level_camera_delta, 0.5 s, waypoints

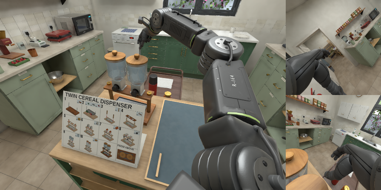R -15 228 718, -43 90 7, -9 -11 99, 44, tips 13 11 104, 20 68 105, 5 67 106, -8 33 55, -18 32 50. L -598 200 63, -41 86 30, 69 51 -51, 81, tips 13 26 94, 17 -104 94, 3 -105 96, -10 -105 93, -25 -101 75. Base. Head -44 39. Camera 652, 0 63 78, 100 0 0

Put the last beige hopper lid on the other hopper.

R602500526511492494501t500500500i500500500m500500500r500500500l500501499 L500500500i500500500m500500500r500500500l500501500 B500500500
